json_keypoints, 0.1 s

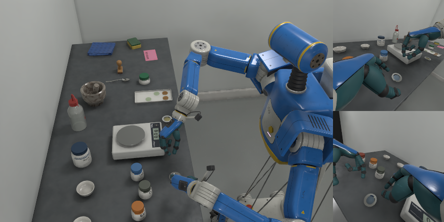R 561 100 113, -6 41 -91, 95 32 8, 0, tips 16 35 123, 16 57 124, 6 43 73. L 519 218 88, -22 -71 -67, -96 27 2, 41, tips 15 -9 125, 16 -85 126, 6 -44 74. Base. Camera 616 1101 1176, -3 -77 -64, -100 7 -3
{"right": {"points": [568.7, 51.6, 222.7, 551.6, 97.2, 112.5, 570.6, 103.6, 114.1], "thumb": [15.8, 34.9, 122.8], "index": [16.5, 56.6, 123.6], "middle": [6.3, 43.5, 72.8]}, "left": {"points": [545.1, 303.3, 168.3, 489.6, 226.4, 88.8, 547.8, 209.8, 87.3], "thumb": [15.3, -8.6, 124.7], "index": [15.6, -84.7, 125.6], "middle": [6.1, -43.7, 74.1]}, "base": [0.0, 0.0, 0.000]}

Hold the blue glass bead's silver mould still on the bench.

{"right": {"points": [564.4, 59.8, 206.9, 542.1, 108.8, 98.7, 569.3, 118.9, 101.6], "thumb": [14.8, 29.3, 124.6], "index": [14.8, 64.1, 125.4], "middle": [6.3, 43.4, 74.2]}, "left": {"points": [568.4, 270.0, 132.8, 509.0, 185.9, 64.0, 566.7, 167.2, 63.9], "thumb": [15.3, -8.3, 124.7], "index": [15.6, -84.9, 125.6], "middle": [6.1, -43.7, 74.2]}}
